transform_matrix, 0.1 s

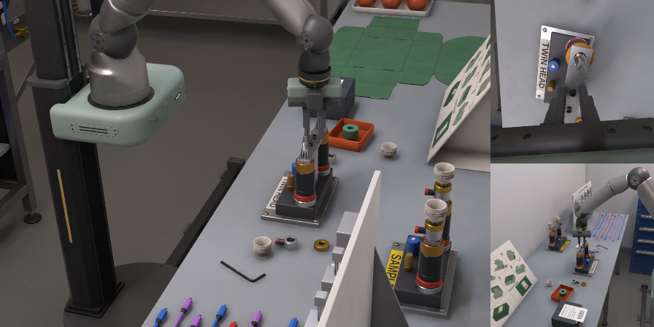R 564 -127 167, 0 0 -100, 96 27 0, 18. Base. Camera 940 -1644 999, -29 82 -50, 95 31 -4
matrix: -0.273 0.962 -0.001 0.564 0.962 0.273 -0.001 -0.127 -0.001 -0.002 -1.000 0.167; gripper: 0.018
base: 0.000 0.000 0.000

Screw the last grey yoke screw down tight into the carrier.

matrix: -0.644 0.765 -0.001 0.564 0.765 0.644 -0.002 -0.127 -0.001 -0.002 -1.000 0.167
